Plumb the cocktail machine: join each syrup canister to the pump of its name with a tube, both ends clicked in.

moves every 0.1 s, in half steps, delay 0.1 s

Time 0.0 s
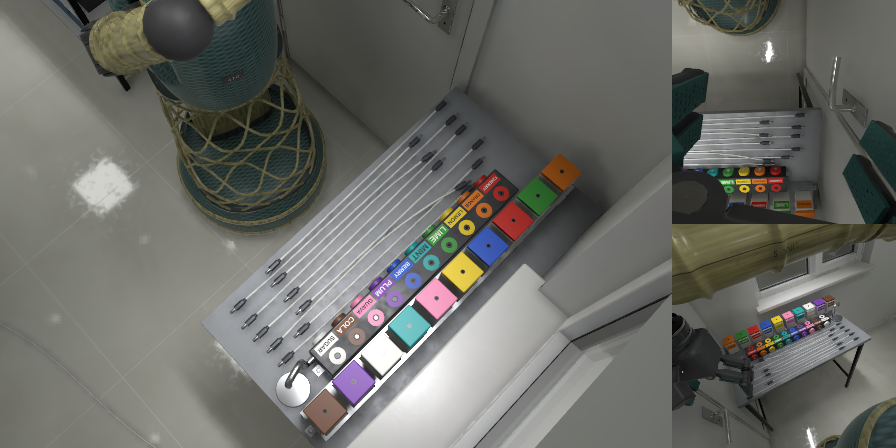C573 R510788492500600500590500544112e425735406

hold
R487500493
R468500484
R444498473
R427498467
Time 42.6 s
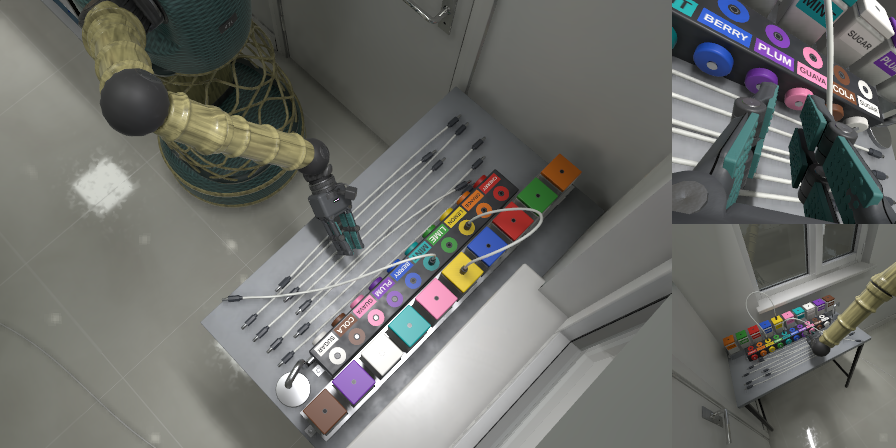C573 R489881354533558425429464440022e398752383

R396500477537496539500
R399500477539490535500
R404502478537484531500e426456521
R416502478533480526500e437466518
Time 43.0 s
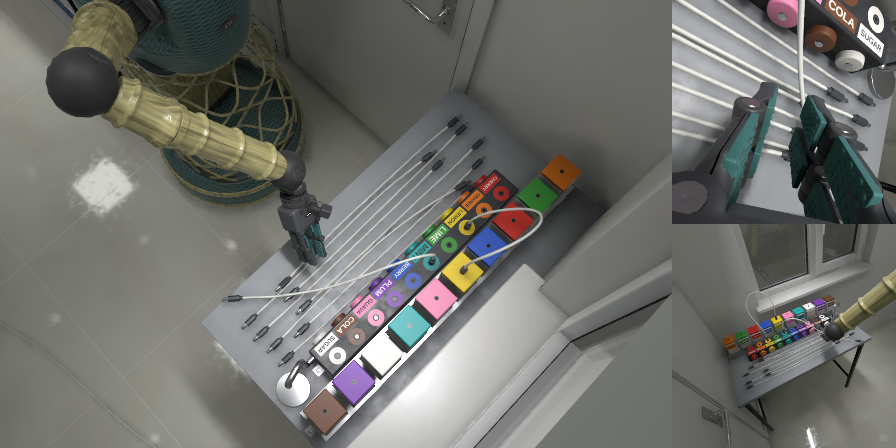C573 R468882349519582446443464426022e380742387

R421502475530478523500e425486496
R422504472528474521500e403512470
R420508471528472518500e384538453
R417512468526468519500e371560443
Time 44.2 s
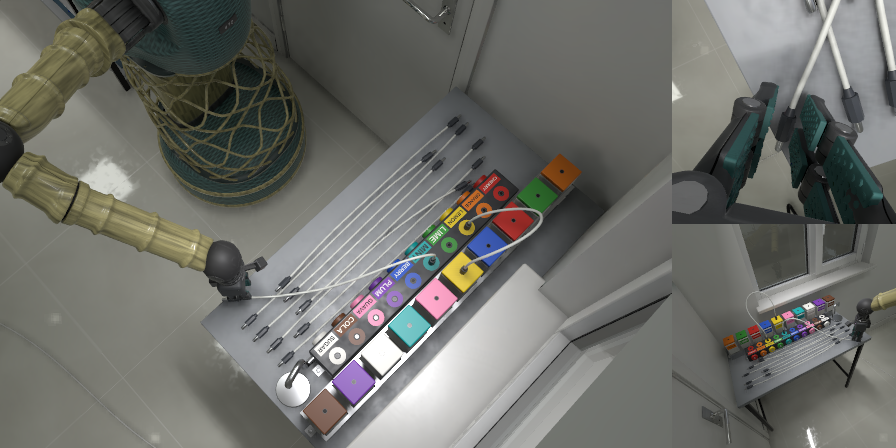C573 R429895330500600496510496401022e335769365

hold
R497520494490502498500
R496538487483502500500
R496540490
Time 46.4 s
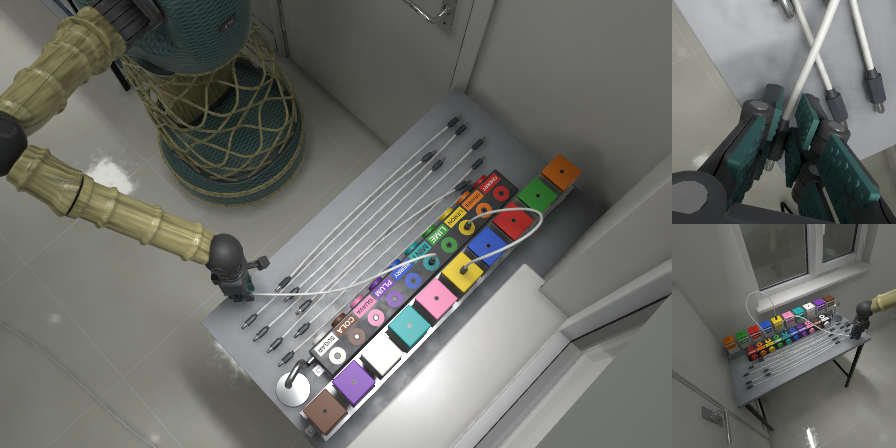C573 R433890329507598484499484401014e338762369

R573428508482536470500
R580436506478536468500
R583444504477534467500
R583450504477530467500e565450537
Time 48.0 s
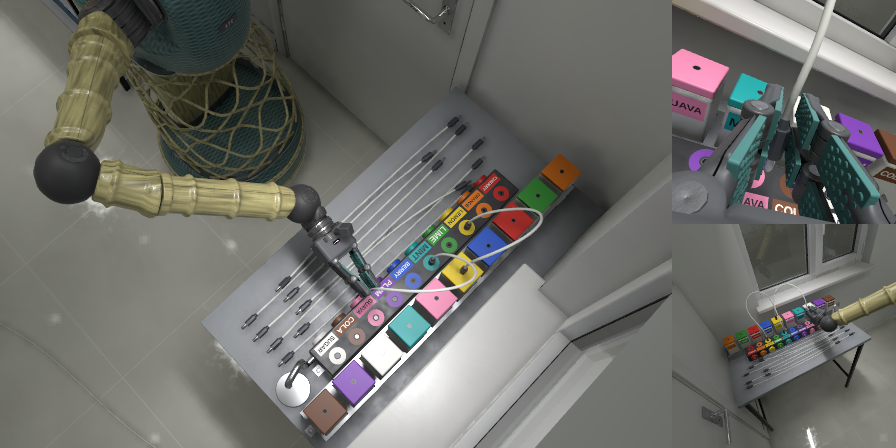C573 R510857323566517427427490432014e370784357

R582500444487492460500e553584477
R572502443492494474500
R558502445
R535500461497500497500
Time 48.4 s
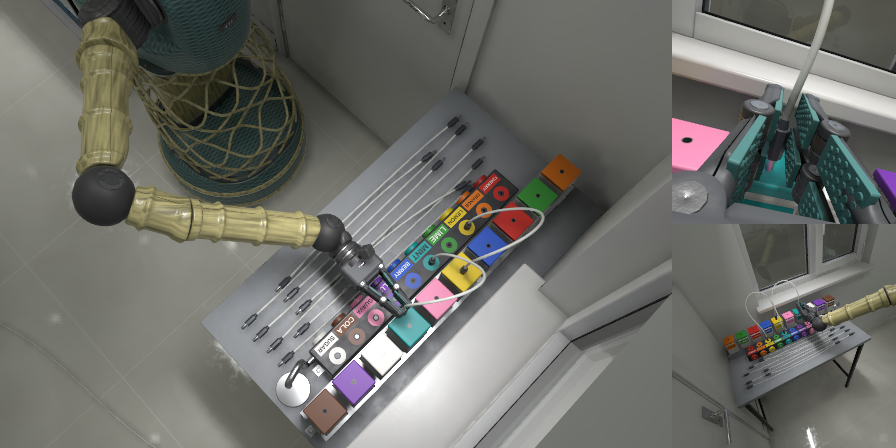C573 R526857311571500429429501429014e381797354

R513498482
hold
R497500497
hold
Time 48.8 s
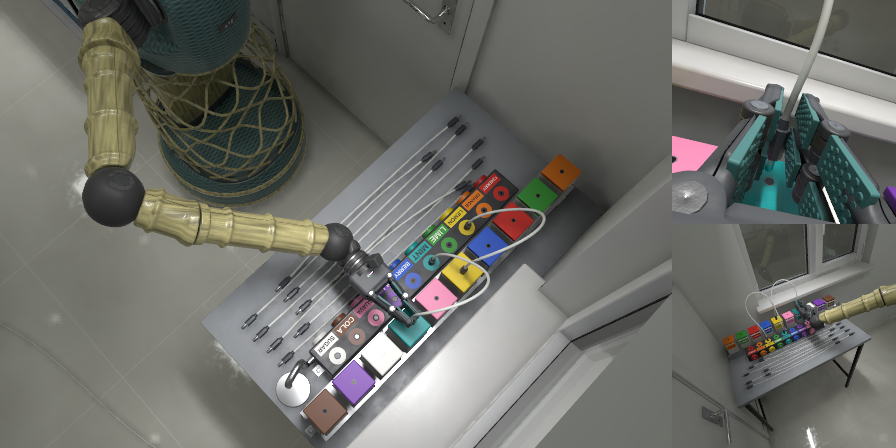C573 R528856309571499429429501429014e382798354

hold
hold
R499500501
R497508500
R496516498499500501500
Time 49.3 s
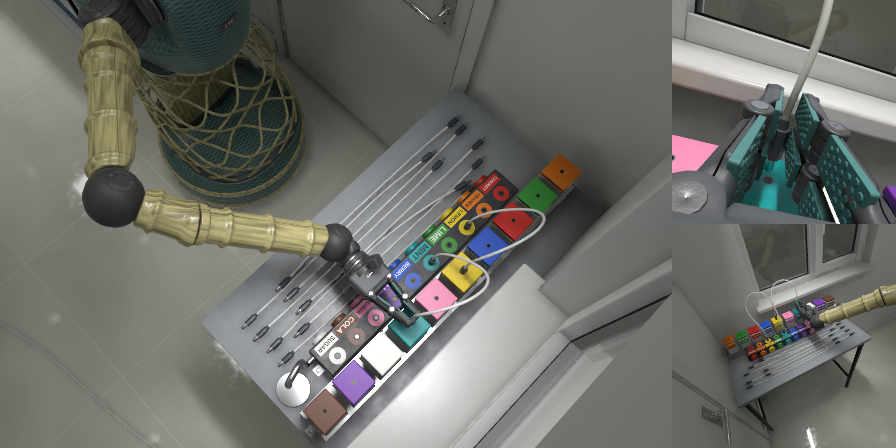C573 R528857309570499429429500430014e382798354

R497518497
R499518499
R501520501
R501522501501500501500
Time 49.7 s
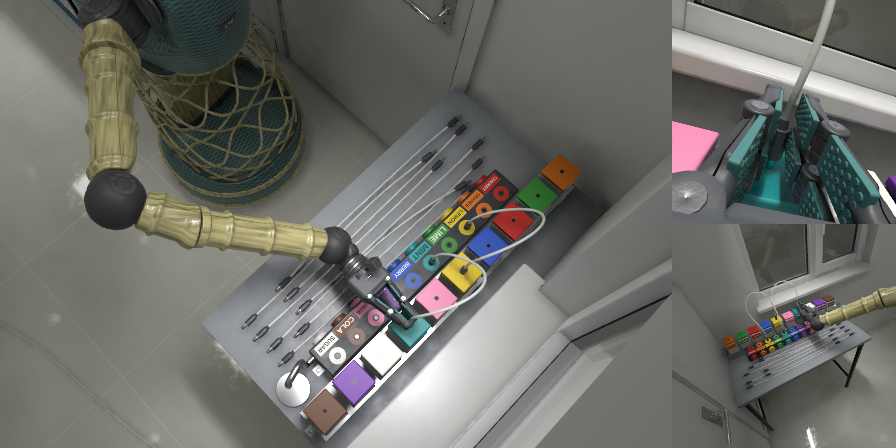C573 R527861308571499429429500429014e383801353

R500526500504500504500
R500534500
R500538500504500504500
R501544499505500506500
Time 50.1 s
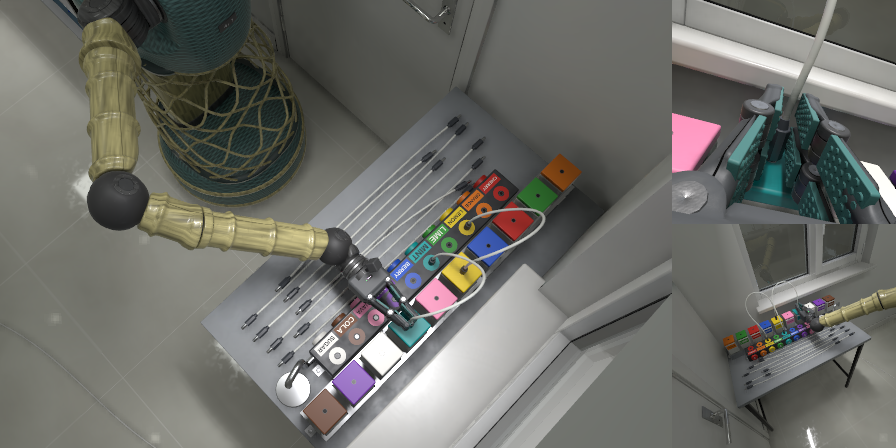C573 R527864308570499429429500430014e384802353

R501538499
R501534499
R500518500504500504500
R499500501501500501500
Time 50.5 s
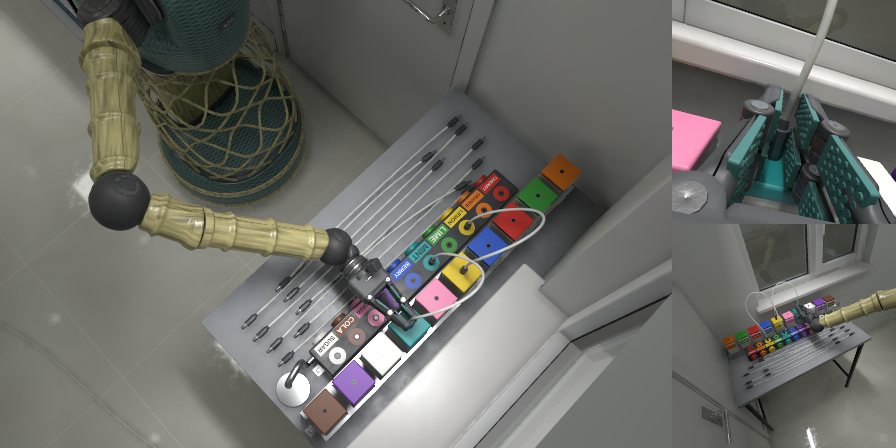C573 R527864308570499429429500430014e384803353

R499498501
R499496501
R499496501500500500500
hold
hold
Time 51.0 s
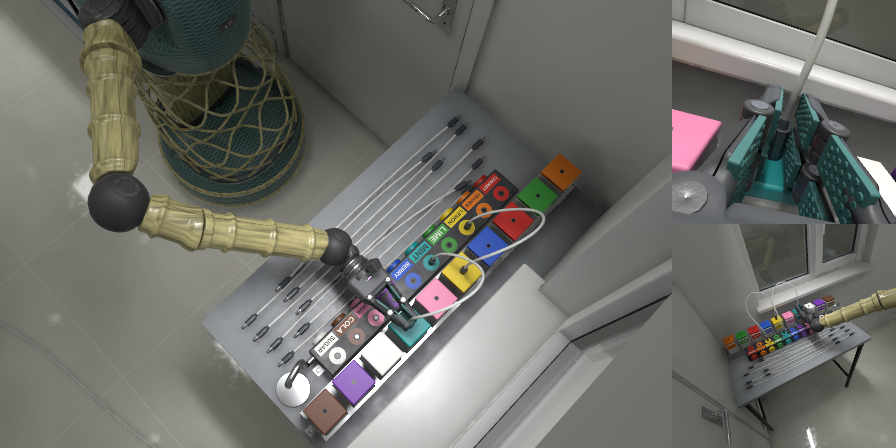C573 R527864308570499429429500430014e383802353

R500496503500500500510
R500496503500500500508
hold
hold
hold
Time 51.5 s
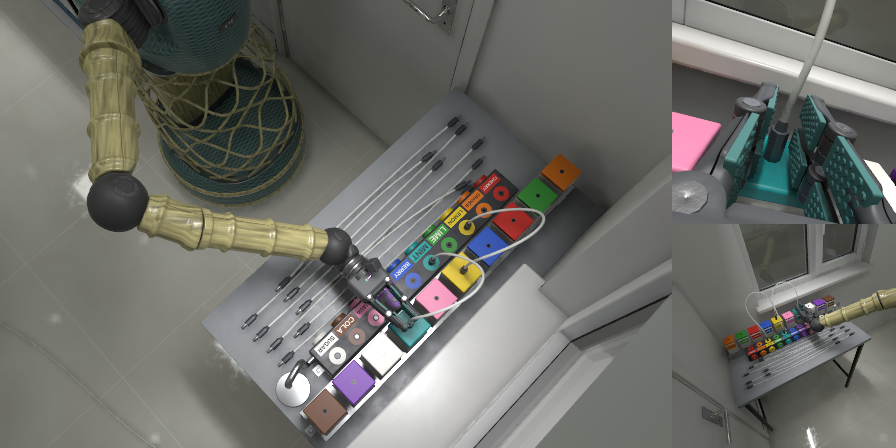C573 R527863308570499429429500430022e383802353

R499502501
R496500507
R480500522e487486501
R462500539500500503500e473478501
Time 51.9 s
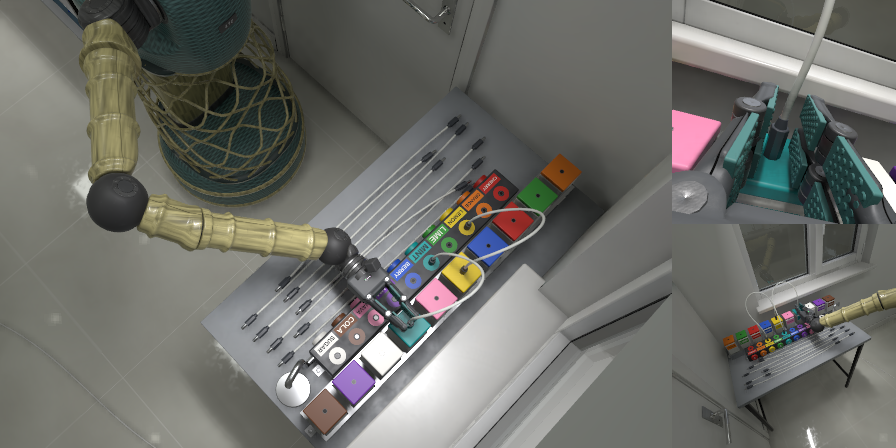C573 R526863309570499429429500430022e382801353

R453500547500504517500e469462505
R452500548498506532500e477442514
R452500548500508544500e488418525
R448504547501510551500
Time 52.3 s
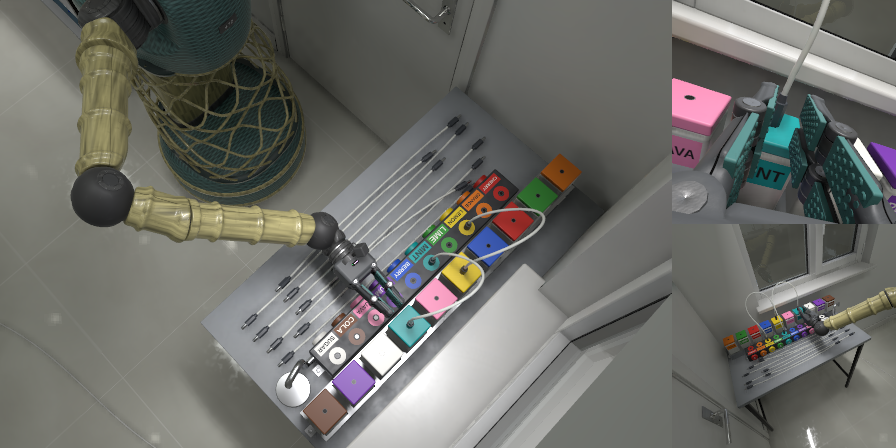C573 R516864319568509427428488432022e377790356

R444504542507508554500
R441508539511504555500
R441508537515498554500
R440510535518492551500
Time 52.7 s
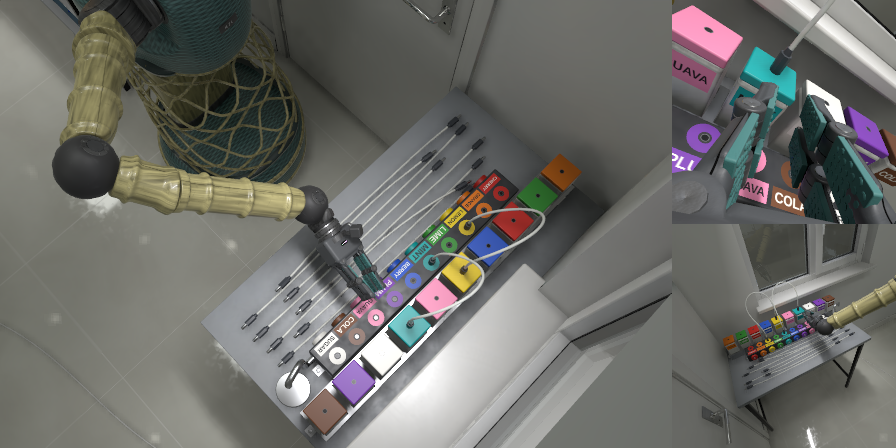C573 R504866327556537426435465433022e375770365

R438510534520486550500
R437512532521482549500
R438514531521476546500e504406571
R437516529521472543500
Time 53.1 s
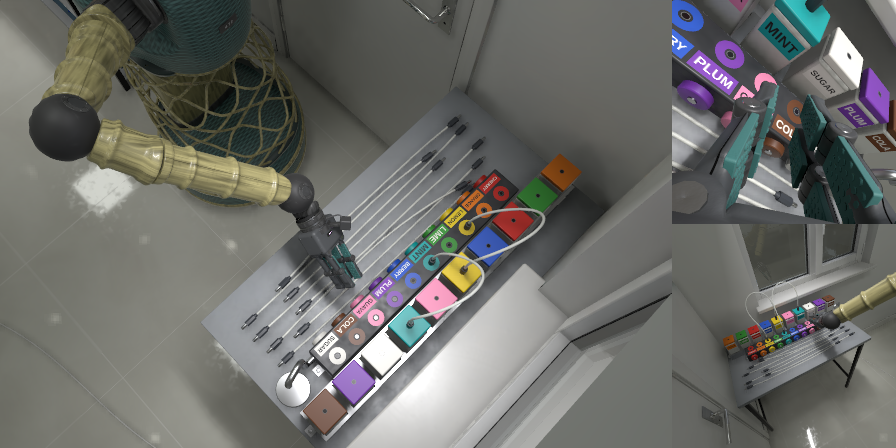C573 R490868334546564439457455421022e373751377

R443514524520470536500
R450514520518472530500
R454512516513472526500e525452556
R459512514511472523500e484486509
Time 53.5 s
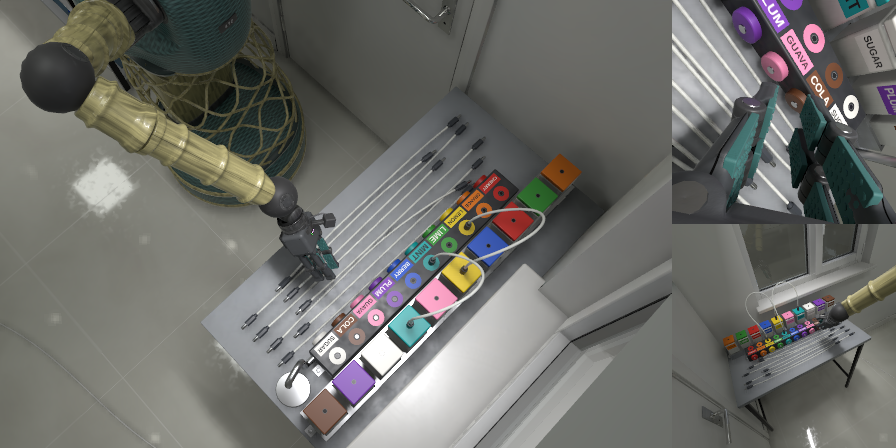C573 R479872339539581457486459410022e377738390

R459514512509472521500e439524464
R454520510511472523500
R450528511512464524500
R449532516512458527500
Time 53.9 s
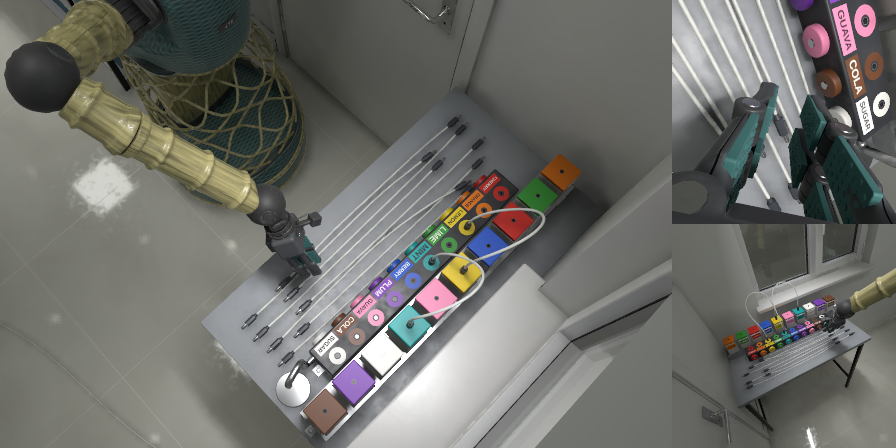C573 R469876341532590471512465407022e361746380

R444538514511454529500
R449546510508452529500
R462554506506452527500
R472558505502456526500
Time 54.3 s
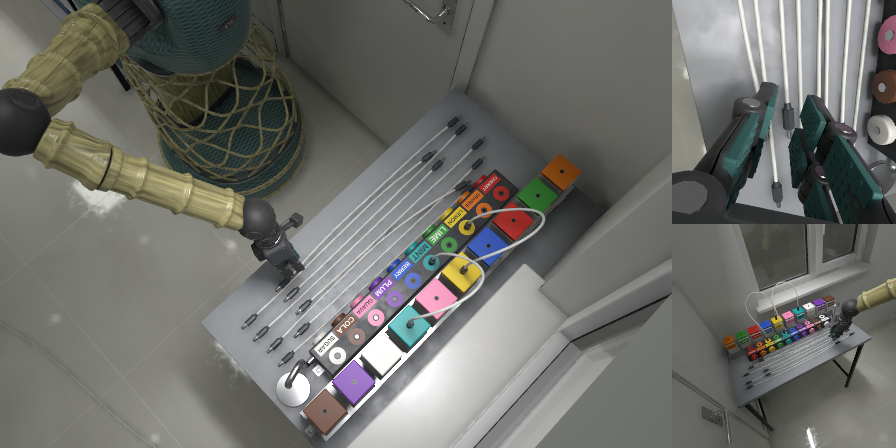C573 R458885343520597486549478415022e351760369

R484550501501462521500
R493534501501472516500
R499516501500486508500
R499506501500496503500
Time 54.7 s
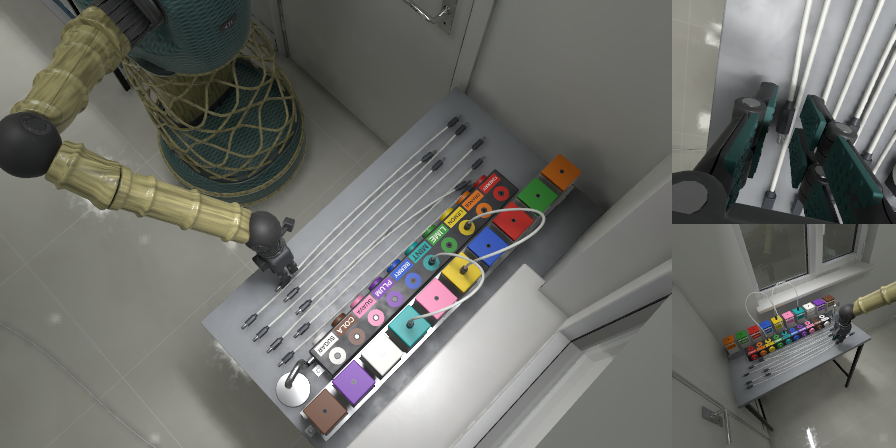C573 R455894344509599491570487430022e355765366

hold
hold
R512508492505498506500
R520520484510496510500
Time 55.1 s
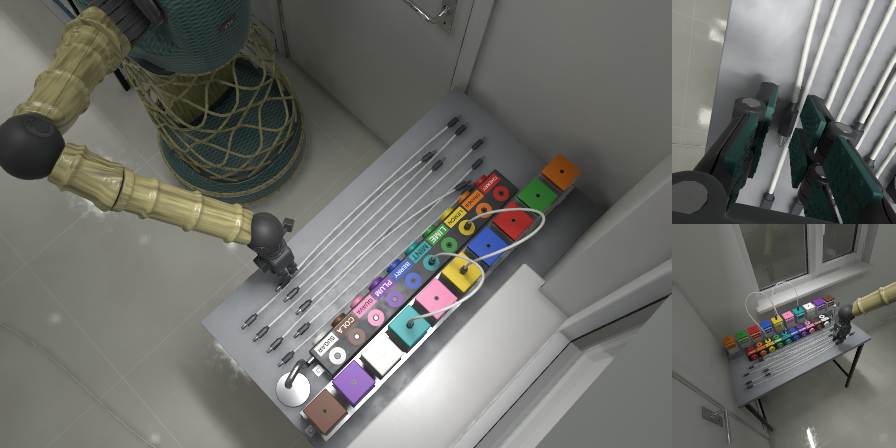C573 R455895344508599492571488431022e356766365

R519526485508496509500
R509526495e523512492
R501524501
R501526501
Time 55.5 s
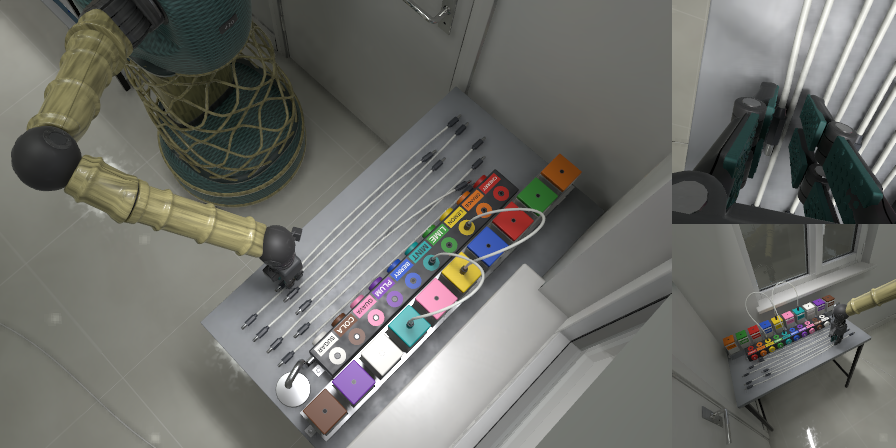C573 R458901341504600497573495432022e362771362

R501522499
R500514500
hold
hold
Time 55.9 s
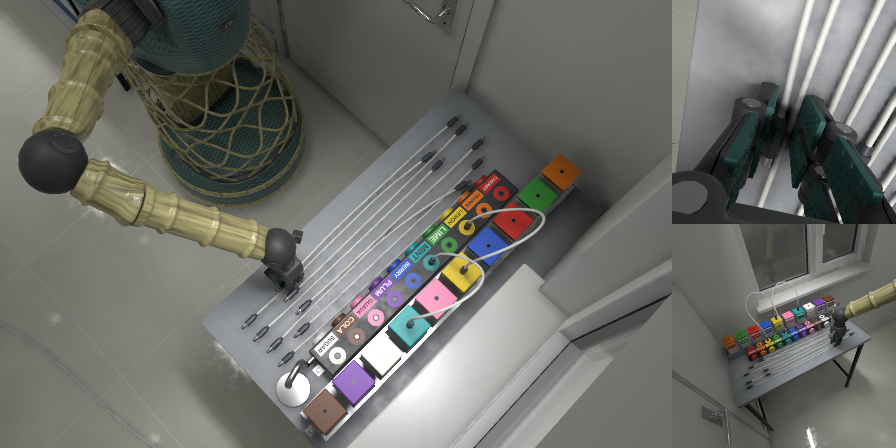C573 R458904341504600497573495432022e363772362

R501498501500500500478
R500500500
hold
hold
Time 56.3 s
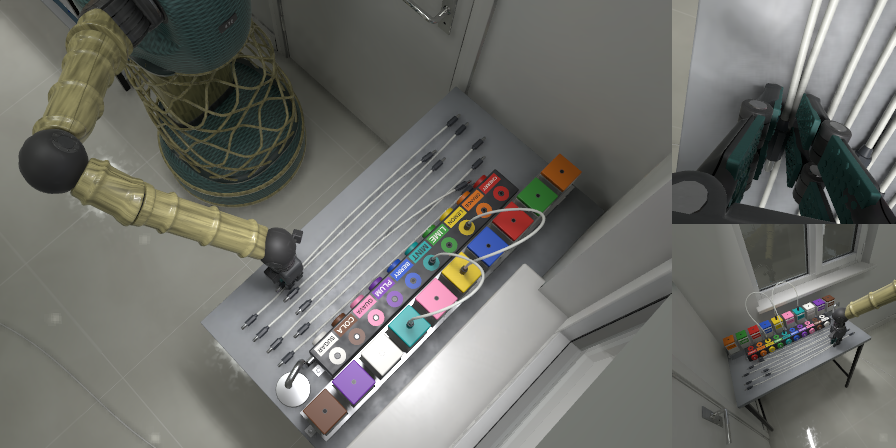C573 R458904341504600497573495432015e363772362

hold
hold
R501488501
R503472503499502499500
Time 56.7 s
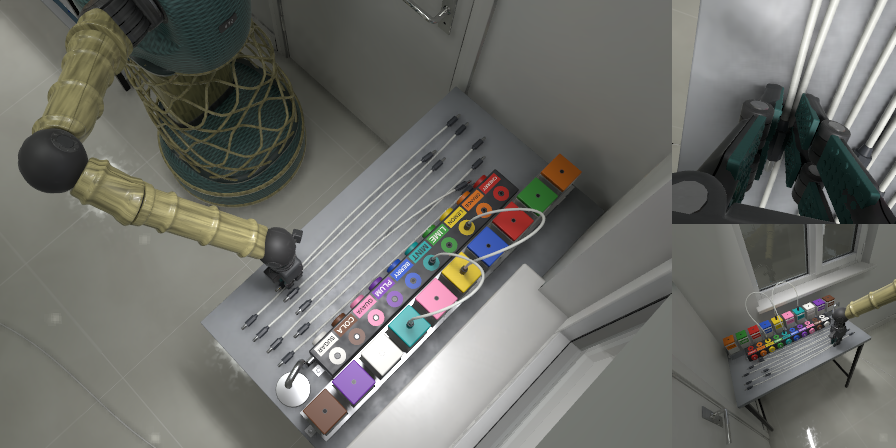C573 R458904341503600497573495432014e362772362

R508456506497514491500
R517446509493530484500
R525446512491540479500e495444535
R532452514488544476500e514432544
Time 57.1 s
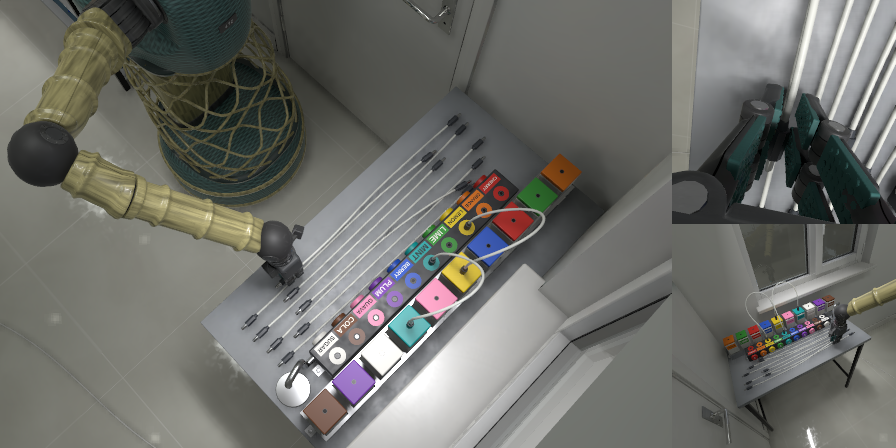C573 R460894342511599492561487422014e360764366

R539456512485544473500e535424555
R542462512485542473500e560416567
R539472512485536476500e577422573
R535478511486530480500e587430577
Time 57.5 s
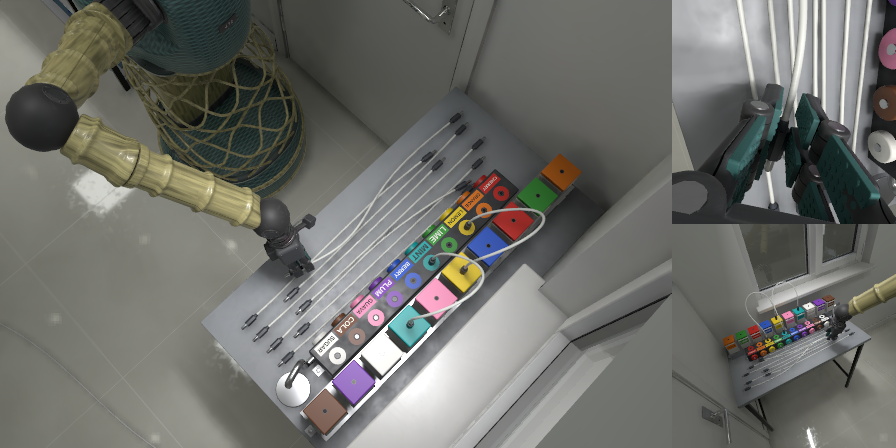C573 R468886345525594476530469410014e371747380

R531482509488526481500
R528484506488524481500e576456566
R527488508489522483500e532488522
R527490508491520481500e486516477
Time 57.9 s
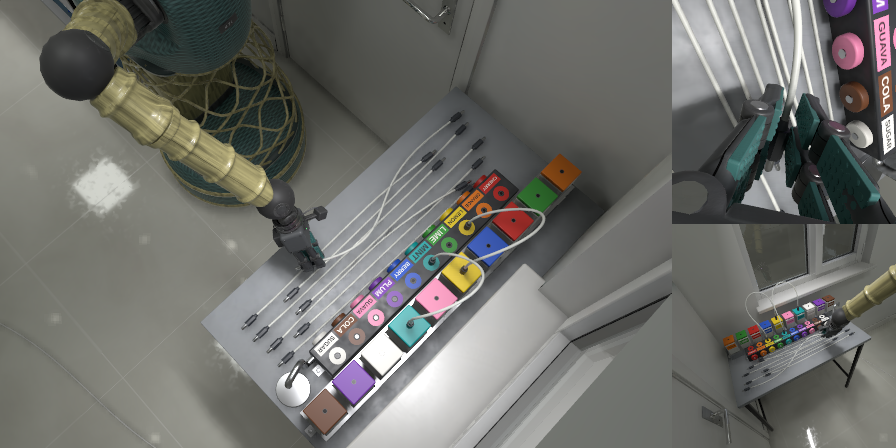C573 R476882347533586461506457410014e385738392

R528490504489520480500
R537486507485524473500
R551482510480528464500
R556482510477526458500
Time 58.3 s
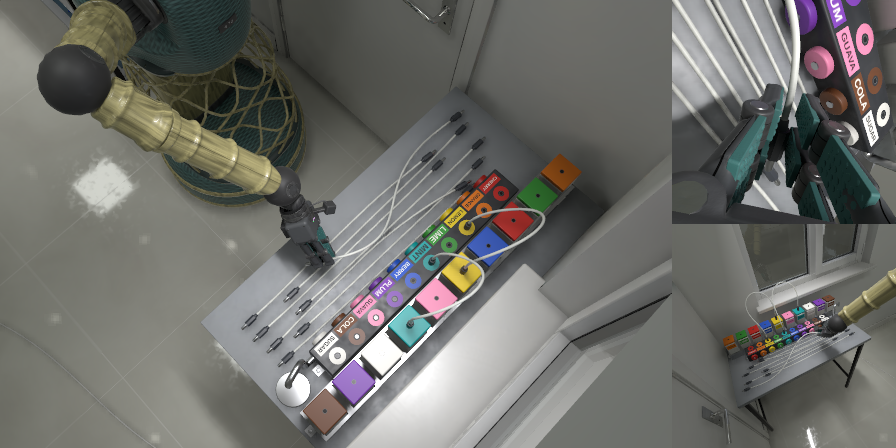C573 R484879349540574446482449416014e379748380

R558484509479524454500
R558486509480520450500
R558488509480514447500
R559492510483510444500
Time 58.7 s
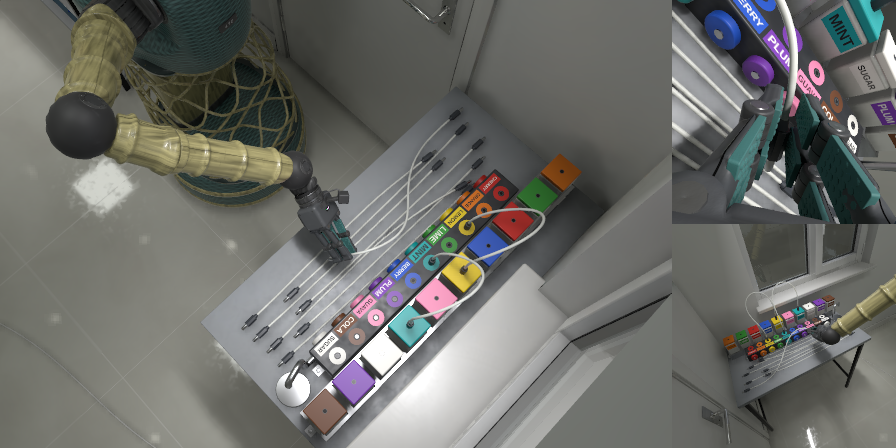C573 R495877350551553432455449427014e381765368

R558494509489506445500
R556496507493502443500
R558498506496498443500
R558504503500496445500e529590473
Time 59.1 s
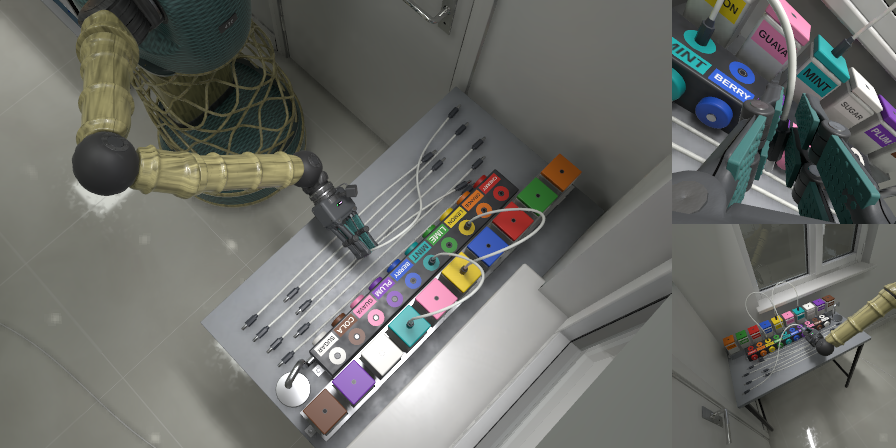C573 R507875352564524427435467432014e387784360

R557506499503496445500e532588478
R553510492504496452500
R550514483505498462500
R553512463505498476500
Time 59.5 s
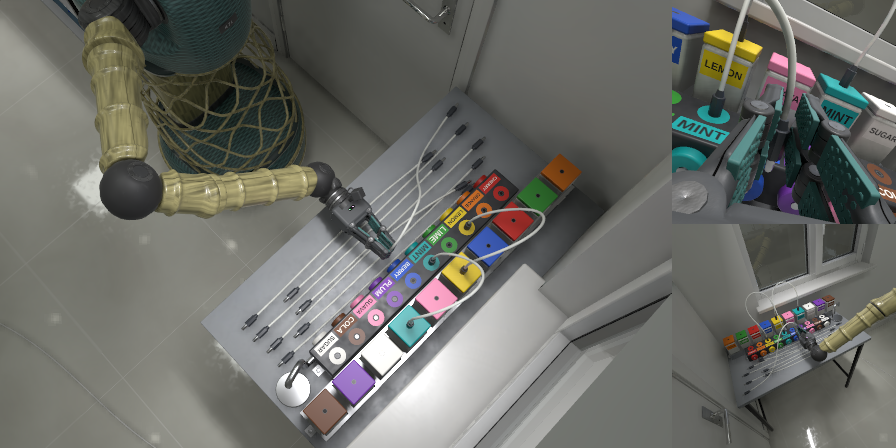C573 R519876352570501429429494430014e393801356

R560508446
R552502448
R541502459
R523500475
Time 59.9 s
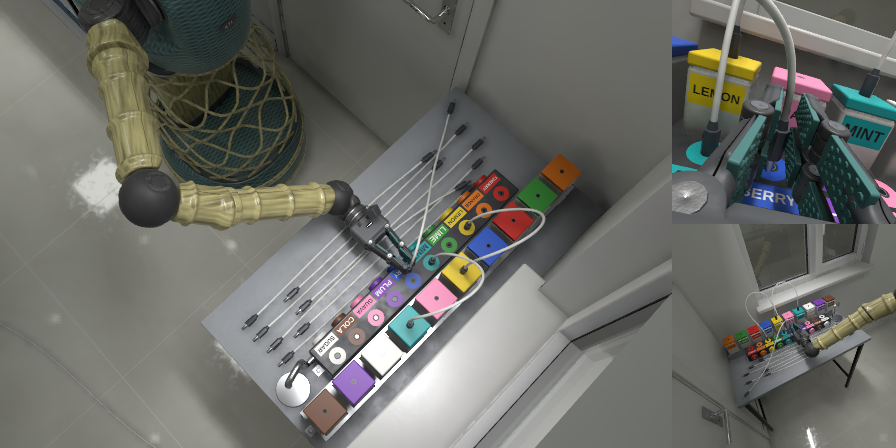C573 R531878342571497430430501429014e398806357

R509500489
hold
hold
hold
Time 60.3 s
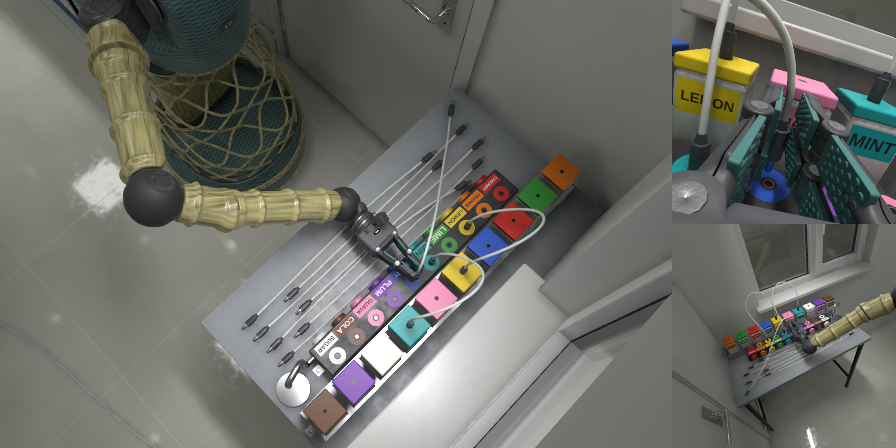C573 R533877340571497430430500429014e399806357

hold
hold
R496510498501500501500
R494518497503500503500
